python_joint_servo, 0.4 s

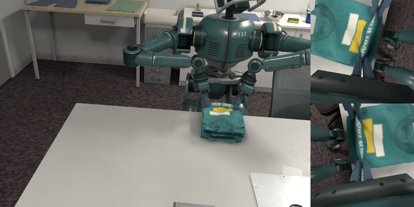R joints 80 47 -90 139 -110 72 -1, 312 -77 805, 15 31 -94, 98 5 17, 7. L joints 104 36 -114 138 -110 58 17, 315 55 805, 19 -29 -94, -98 -3 -19, 6. Torso joints 268. Base. Camera 1613 -212 1559, -86 -7 -51, -11 99 3
right.servo_j([1.392, 0.820, -1.575, 2.428, -1.920, 1.264, -0.012])
right.gripper.move(0.007)
left.servo_j([1.814, 0.632, -1.988, 2.406, -1.922, 1.004, 0.301])
left.gripper.move(0.006)
torso.move(0.268)
base.move(0.000, 0.000, 0.000)

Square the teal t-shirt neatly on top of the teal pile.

right.servo_j([1.393, 0.817, -1.571, 2.423, -1.887, 1.269, -0.016])
right.gripper.move(0.005)
left.servo_j([1.814, 0.627, -1.980, 2.396, -1.873, 1.002, 0.283])
